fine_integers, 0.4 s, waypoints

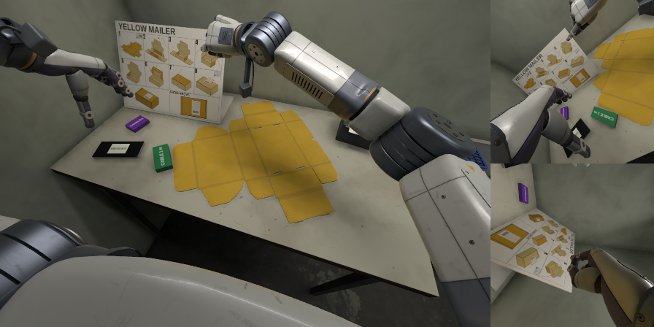R 667 266 1115, 82 28 -50, -18 95 24, 0, tips 33 78 94, 28 106 124, 5 40 64, -10 38 59, -22 38 54. L 374 429 1087, 0 0 -100, -100 0 0, 96, tips 15 12 123, 21 -106 124, 4 -106 125, -13 -107 122, -28 -104 102. Head 18 52. Camera 121 24 1345, 58 19 -79, 31 -95 0
66701,26629,111538,-522,21097,3659,0,3269,7804,9428,2842,10615,12404,530,4017,6400,-1003,3794,5869,-2166,3772,5411,37419,42875,108700,-22201,22225,10,9600,1503,1195,12310,2112,-10563,12425,396,-10617,12531,-1256,-10692,12153,-2815,-10437,10222,3152,9086

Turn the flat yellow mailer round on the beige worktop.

64688,24155,104137,2149,26501,4107,0,3341,7747,9439,2902,11007,12189,532,4019,6390,-1018,3767,5911,-2166,3770,5472,37438,42846,108718,-22201,22222,7,9600,1501,1195,12310,2112,-10563,12425,396,-10616,12531,-1257,-10692,12153,-2815,-10437,10222,3160,9083
